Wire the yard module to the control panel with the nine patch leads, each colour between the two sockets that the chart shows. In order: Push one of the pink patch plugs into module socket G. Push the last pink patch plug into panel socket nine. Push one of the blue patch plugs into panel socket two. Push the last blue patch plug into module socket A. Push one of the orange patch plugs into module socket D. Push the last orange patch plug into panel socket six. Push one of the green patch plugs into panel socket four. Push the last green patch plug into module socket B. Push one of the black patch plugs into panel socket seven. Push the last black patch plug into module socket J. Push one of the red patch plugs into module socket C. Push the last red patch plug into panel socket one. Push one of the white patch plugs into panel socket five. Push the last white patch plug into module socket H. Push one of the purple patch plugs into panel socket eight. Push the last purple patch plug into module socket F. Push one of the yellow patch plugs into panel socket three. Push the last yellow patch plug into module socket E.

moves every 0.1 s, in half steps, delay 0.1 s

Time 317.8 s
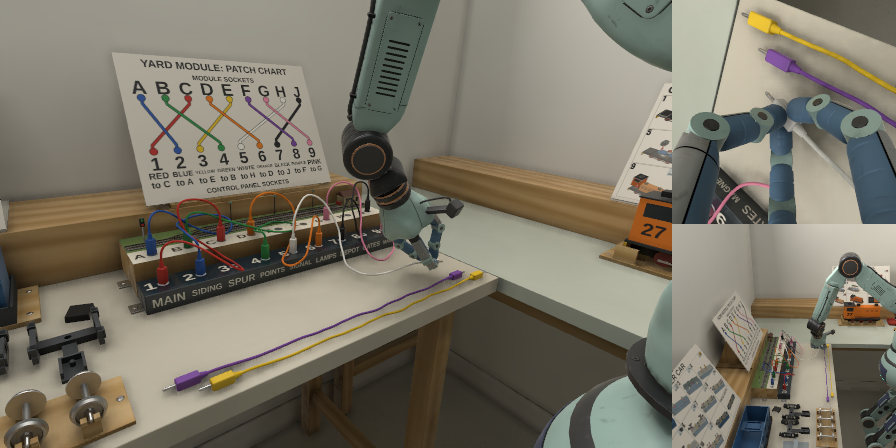C519 R544571414551582525425557465004t500493644i512504646m489504646e532441364

R489466517495510530500i486496493m514496493
R489462521495512532500t500503499
R487460520495512534500m515496492
R487460520495512534500i485497493
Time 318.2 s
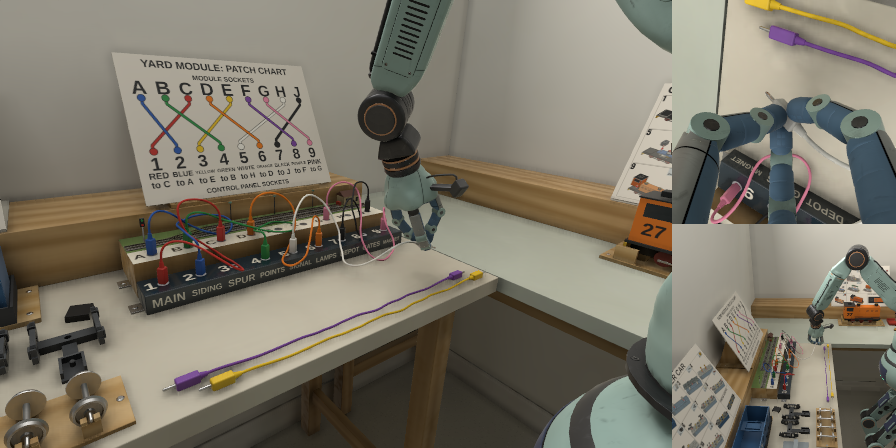C519 R541563418531593519411536470004t500494644i512504646m489504646e540434360

R489462521495510534500m515497492
R489466521493510531500t500502499
R489472517496508526500i486497493
R492478511497506520500
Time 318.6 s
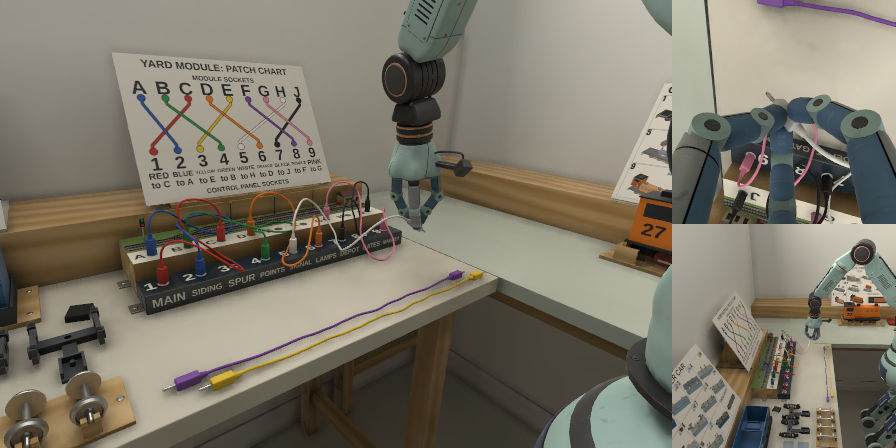C519 R537556422511598514404514476004t500494644i512505646m489504646e547429358

R495488505498504512500m515497492
Ri485497492
hold
hold
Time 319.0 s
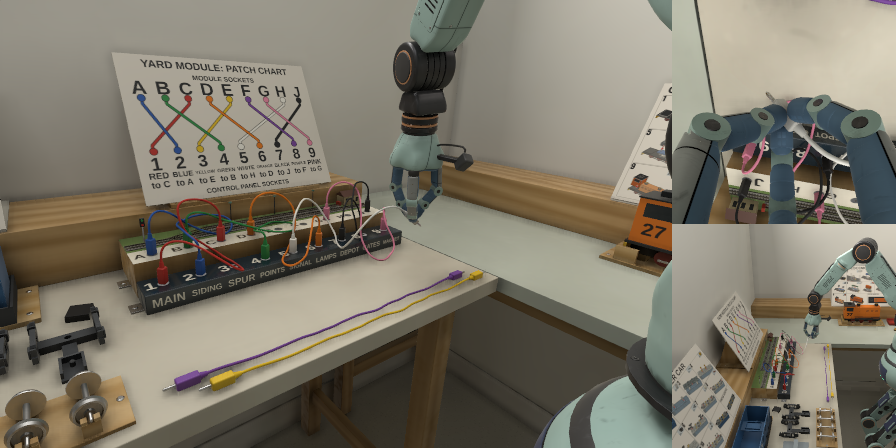C519 R537554423506599513403509478004t500494644i512505646m489504646e548429357

R495490509499502508500t500501500i485498493m516498492
R489480519498506516500
R484470528496508524500
R476464537495510530500
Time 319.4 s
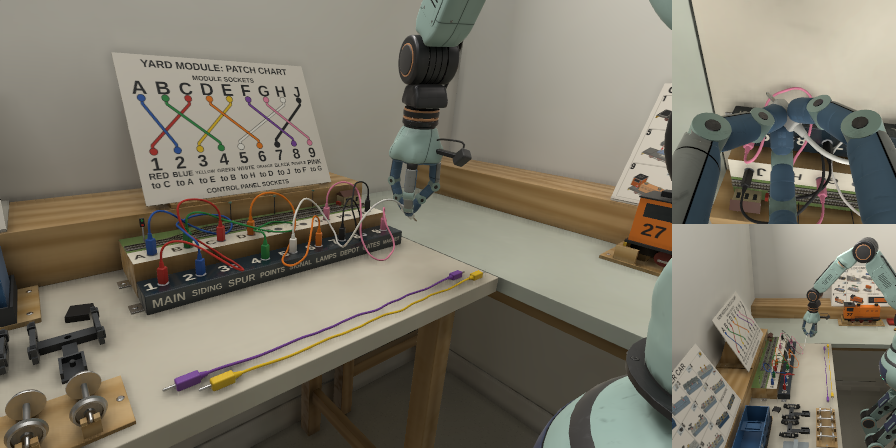C519 R535551426498599511402501481004t500494645i512505646m489504646e549429357

R471462542495512534500i484498492
R469466544495510536500t500500499
R471472546495510536500t500499500
R470480548495512536500
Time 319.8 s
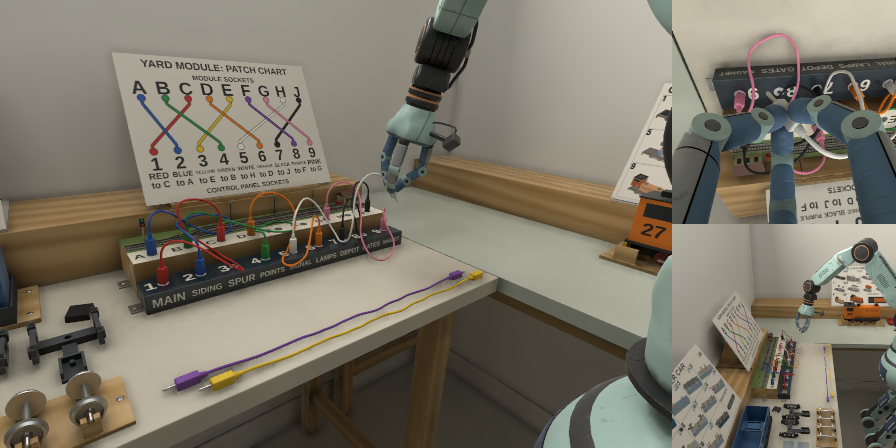C519 R526542436472596508404472491005t500493644i512505646m489504646e554431362

R468488548495512536500
R466494549495512536500
R466498549495512536500m517498492
R466504549497512536500m517498491
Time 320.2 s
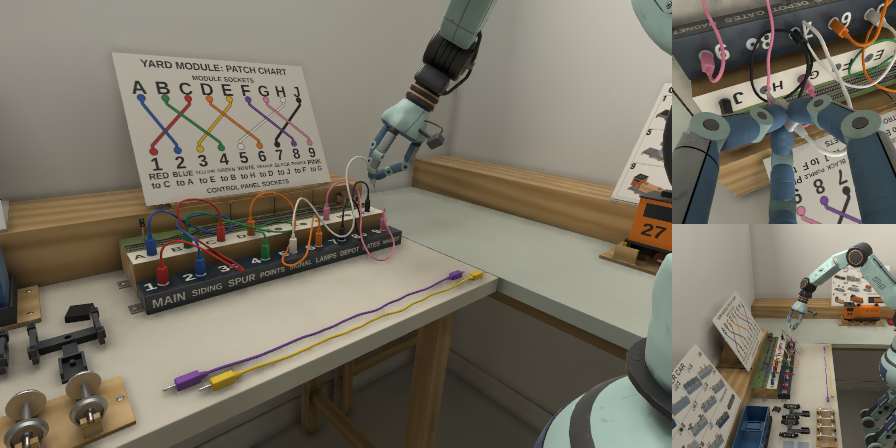C519 R519540446451587507413451500005t500493644i512505646m489504646e555436368

R469518546497512534500
R474534538495510532500
R484554526496508524500
R492568513498506516500
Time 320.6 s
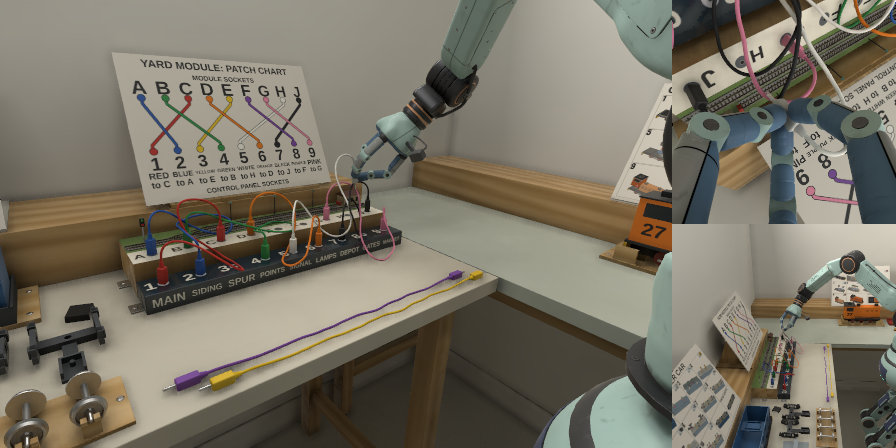C519 R512546456432573509428431509005t500493644i512505646m489504646e558449380

R497560504
R500544500501502504500
R498524498
hold
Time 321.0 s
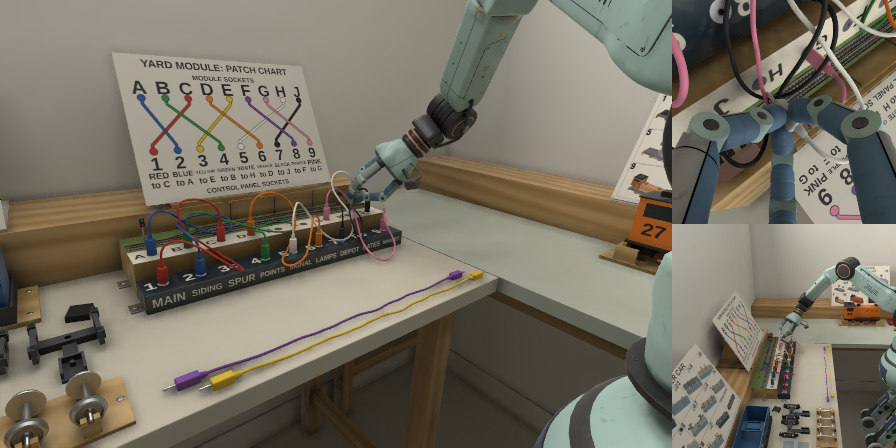C519 R512556456429570510431428510005t500493644i512505646m489504646e558455384

hold
R500500500
R500502502
R491504505498500498500i484497491
R483508507
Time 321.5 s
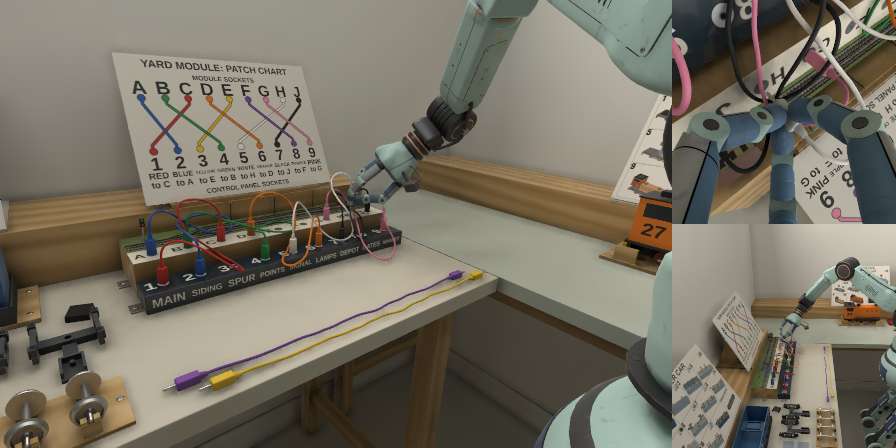C519 R511556456429570510431428510005t500493644i512505646m489504646e558456384

R487510504
R496510501i484497492
R504508503
R510504503
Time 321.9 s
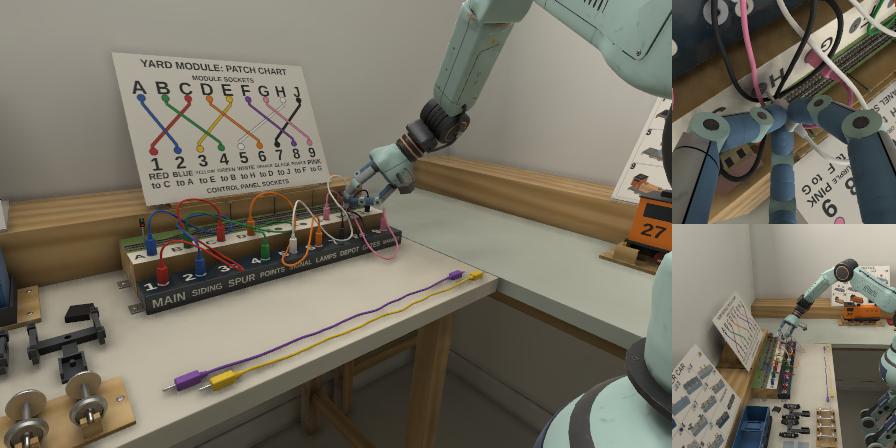C519 R509558457430570510430429510005t500493644i512505646m489504646e557458385

R516502504
R517502507
R519500507t500505497i488495494m513494493
R519500507
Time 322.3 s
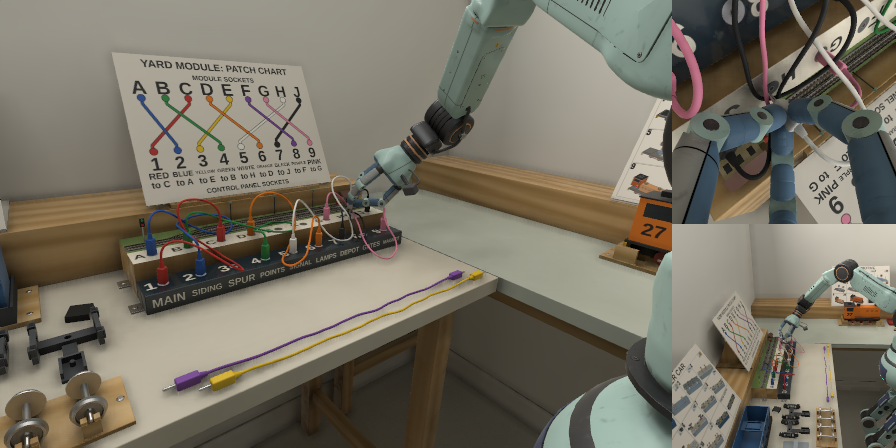C519 R512559458430570510430429510005t500493644i512505646m489505646e558458386

R511500506
R502500502
R490498497
R481498491
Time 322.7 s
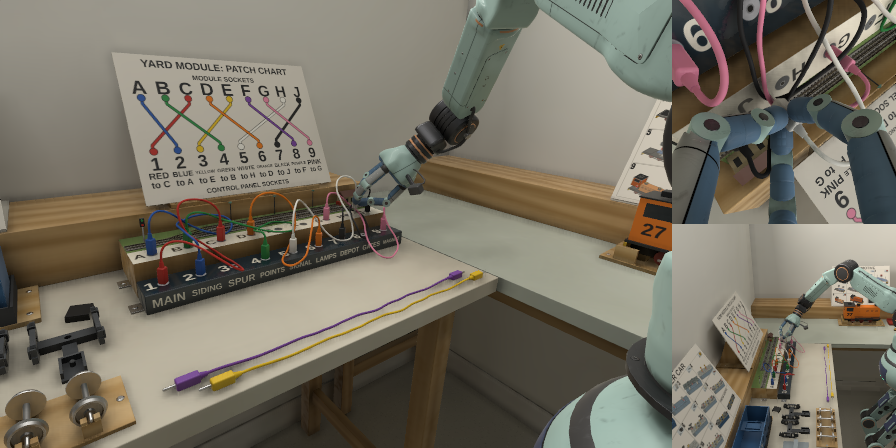C519 R514559459430570510430429510004t500495643i512505646m489504646e559459386

R481498491
R487498490
hold
hold
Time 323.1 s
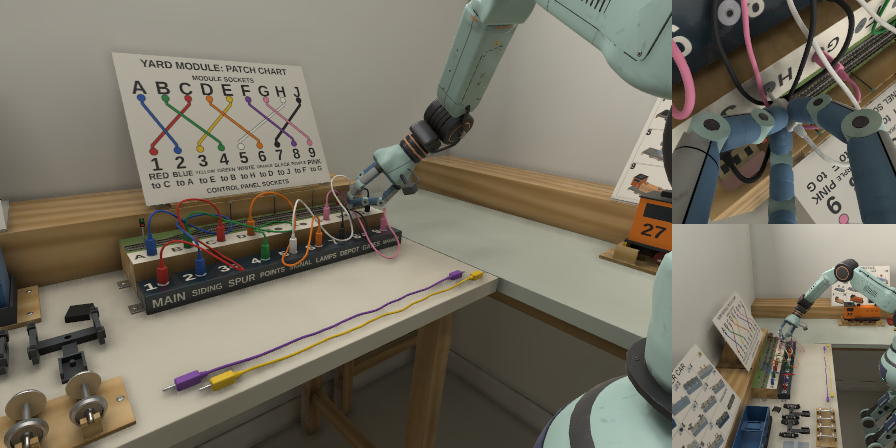C519 R511558457430570510430429510004t500495643i512504646m489503646e558457385

hold
R498502500502500498500
R498504500505500497500
R498504502
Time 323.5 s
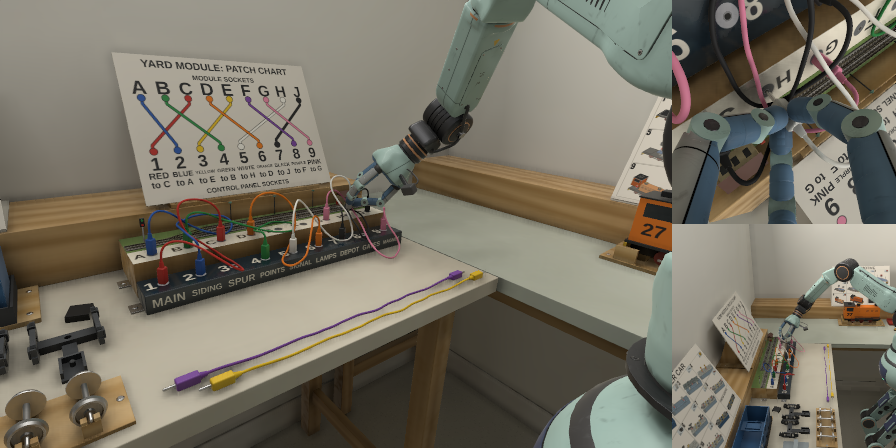C519 R511559457431571511429430509004t500495643i512504646m489503646e557457385

R497504504
R495504503
R498506502
R498508500
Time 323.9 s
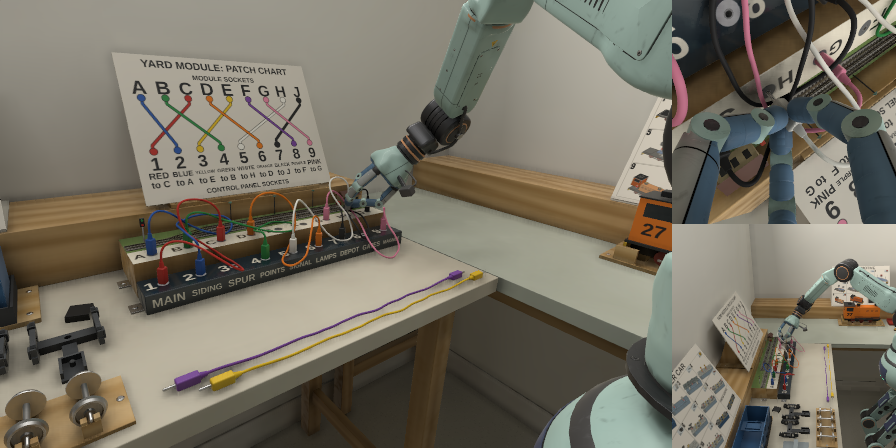C519 R510559457431571512429430509004t500495643i512505646m489504646e557457385

R498510500
R498512500
R498512500t500503499m513495493
hold
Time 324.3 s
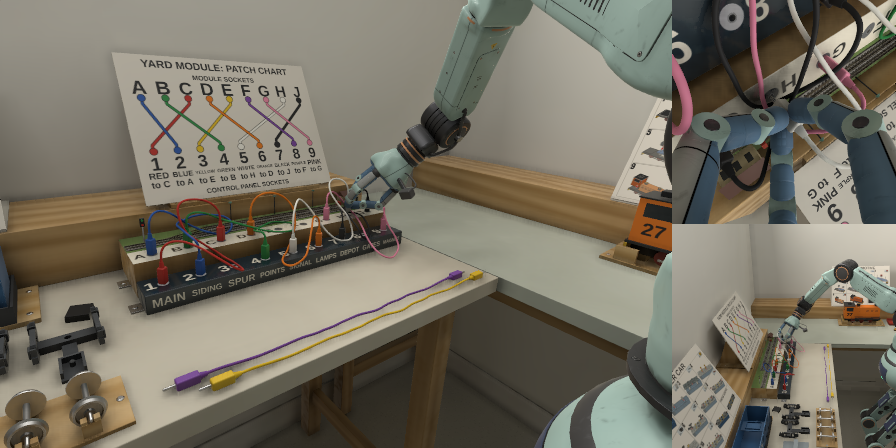C519 R510561457431571512429430509004t500495643i512505646m489504646e557458385

hold
R500502500
R500500498501500496500t500499500i491497496m508497495
R496494499498500486500t500492502i498501499m501502499
